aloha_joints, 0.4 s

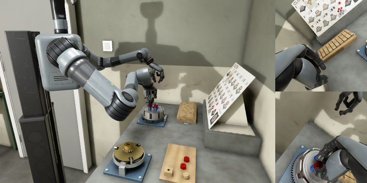R joints 39 36 -59 115 37 -64 25, 498 40 126, 0 -1 -100, 63 78 -1, 18, tips 15 31 123, 25 66 125, 6 65 123, -13 40 61. L joints 29 54 -23 104 60 -68 4, 625 255 204, 0 1 -100, -86 51 0, 13, tips 17 -32 124, 25 -62 124, 6 -61 124, -13 -40 66. Torso joints 714. Base. Camera 194 -963 524, 22 93 -30, 97 -23 -1
[0.510, 0.946, -0.404, 1.817, 1.046, -1.187, 0.072, 0.13, 0.017, -0.032, 0.124, 0.025, -0.062, 0.124, 0.006, -0.061, 0.124, -0.013, -0.040, 0.066, 0.675, 0.632, -1.031, 2.001, 0.638, -1.113, 0.438, 0.19, 0.015, 0.031, 0.123, 0.025, 0.066, 0.125, 0.006, 0.065, 0.123, -0.013, 0.040, 0.061, 0.714, 0.000, 0.000, 0.000]

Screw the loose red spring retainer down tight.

[0.508, 0.945, -0.405, 1.813, 1.046, -1.183, 0.069, 0.13, 0.017, -0.032, 0.124, 0.025, -0.062, 0.124, 0.006, -0.061, 0.124, -0.013, -0.040, 0.066, 0.911, 0.622, -1.012, 1.714, 1.507, -1.145, -0.728, 0.22, 0.017, 0.030, 0.123, 0.025, 0.066, 0.125, 0.006, 0.063, 0.124, -0.013, 0.040, 0.066, 0.716, 0.000, 0.000, 0.000]
